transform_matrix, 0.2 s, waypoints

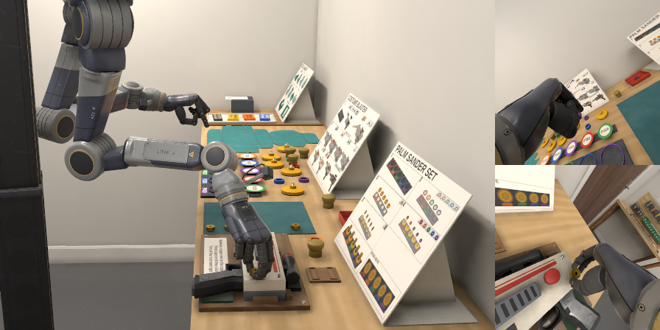R 341 -414 64, 0 1 -100, 27 -96 -1, 16, tips 15 33 124, 23 65 125, 6 63 125, -10 42 57, -22 42 52. L 410 275 219, 62 -16 -76, -74 20 -65, 0, tips 21 -44 80, 17 -48 125, 6 -44 74, -10 -40 66, -22 -39 59. Base. Camera -35 -1525 614, 30 92 -27, 95 -30 1
right matrix: 0.962 0.274 -0.003 0.341 0.274 -0.962 0.010 -0.414 0.000 -0.010 -1.000 0.064; gripper: 0.016; thumb: 0.015 0.033 0.124; index: 0.023 0.065 0.125; middle: 0.006 0.063 0.125; ring: -0.010 0.042 0.057; little: -0.022 0.042 0.052
left matrix: -0.259 -0.737 0.625 0.410 -0.966 0.200 -0.164 0.275 -0.004 -0.646 -0.764 0.219; gripper: 0.000; thumb: 0.021 -0.044 0.080; index: 0.017 -0.048 0.125; middle: 0.006 -0.044 0.074; ring: -0.010 -0.040 0.066; little: -0.022 -0.039 0.059
base: 0.000 0.000 0.000

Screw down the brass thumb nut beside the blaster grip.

right matrix: 0.992 -0.125 0.001 0.342 -0.125 -0.992 0.011 -0.413 -0.001 -0.011 -1.000 0.064; gripper: 0.001; thumb: 0.017 0.043 0.120; index: 0.023 0.058 0.123; middle: 0.006 0.058 0.122; ring: -0.010 0.043 0.056; little: -0.022 0.042 0.051
left matrix: -0.259 -0.737 0.624 0.410 -0.966 0.200 -0.164 0.275 -0.004 -0.645 -0.764 0.220; thumb: 0.021 -0.044 0.081; index: 0.017 -0.048 0.124; middle: 0.006 -0.044 0.075; little: -0.022 -0.039 0.060
